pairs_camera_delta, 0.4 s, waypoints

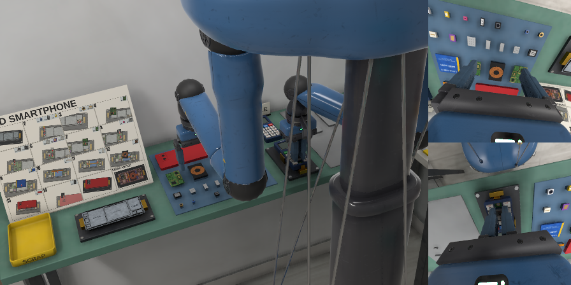R 247 37 1589, 9 82 57, -94 27 -23, 13. L -43 51 1553, 9 82 57, -94 26 -23, 94. Base. Camera 1006, -9 -82 -57

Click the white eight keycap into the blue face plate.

R: position x=+0 y=+1 z=+1 rotation rx=-0.1 ry=-0.1 rz=-0.1 grip=+15 | L: position x=+0 y=+0 z=+0 | base forward=+0 left=+0 turn_left=+0.0
